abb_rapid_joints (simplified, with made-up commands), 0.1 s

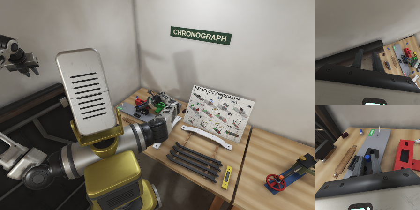R joints 66 46 -84 36 -25 65 -99, 603 -331 73, 42 76 -50, 87 -49 -1, 22. L joints -29 145 62 75 114 -84 33, 518 236 539, 57 0 -82, 0 -100 0, 26. Torso joints 432. Base. Camera -395 -17 886, 72 -34 -61, -43 -90 -1
T_ROB_R: MoveAbsJ [65.9,45.6,-84.2,35.9,-24.8,64.7,-99.1], v10, fine, tool0;
T_ROB_R: g_MoveTo 21.7;
T_ROB_L: MoveAbsJ [-29.1,145.0,62.0,74.6,113.7,-84.3,33.4], v10, fine, tool0;
T_ROB_L: g_MoveTo 26.3;
Set_torso [432.2];
Set_base [0.0,0.0,0.0];

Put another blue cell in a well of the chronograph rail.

T_ROB_R: MoveAbsJ [70.2,49.9,-88.7,42.1,-23.7,63.2,-95.5], v300, fine, tool0;
T_ROB_R: g_MoveTo 27.7;
T_ROB_L: MoveAbsJ [-29.1,145.1,62.1,74.3,113.8,-84.5,33.3], v20, fine, tool0;
Set_torso [430.9];
Set_base [-0.3,0.0,0.0];
